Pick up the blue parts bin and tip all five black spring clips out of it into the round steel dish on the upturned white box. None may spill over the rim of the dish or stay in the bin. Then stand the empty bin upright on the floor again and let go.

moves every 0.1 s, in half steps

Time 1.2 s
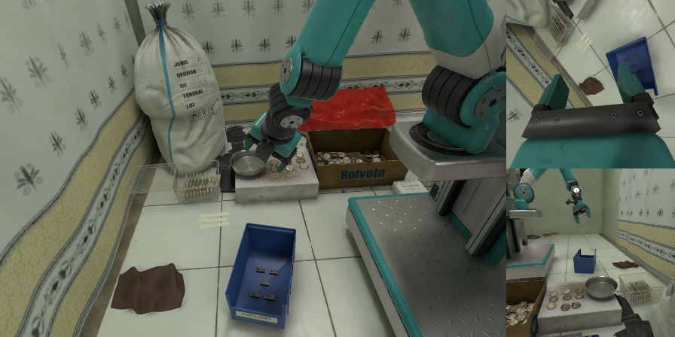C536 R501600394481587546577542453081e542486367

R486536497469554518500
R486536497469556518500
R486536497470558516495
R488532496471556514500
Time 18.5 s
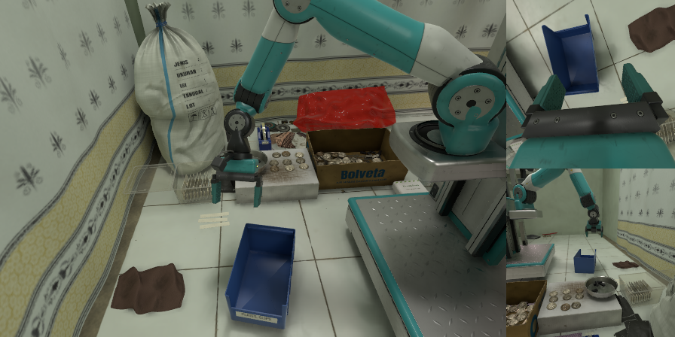C536 R482627384491585448402502520094e520517408

hold
R500500500
hold
hold
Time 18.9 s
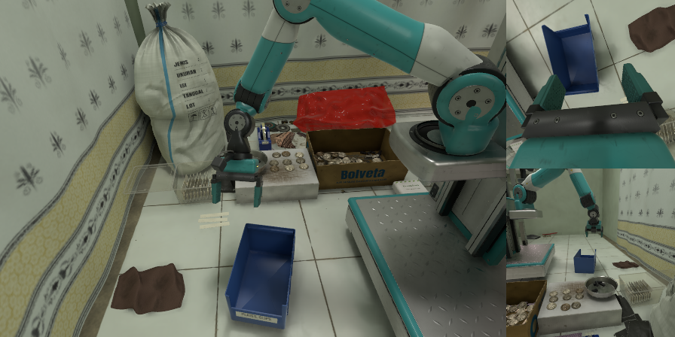C536 R482627384491585448402502520094e520517408

hold
hold
hold
hold
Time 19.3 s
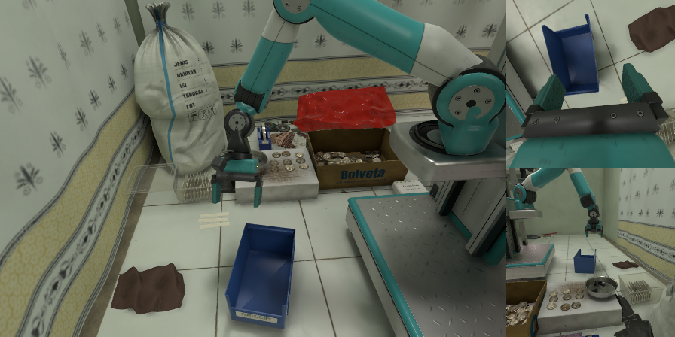C536 R482627384491585448402502520094e520517408

done
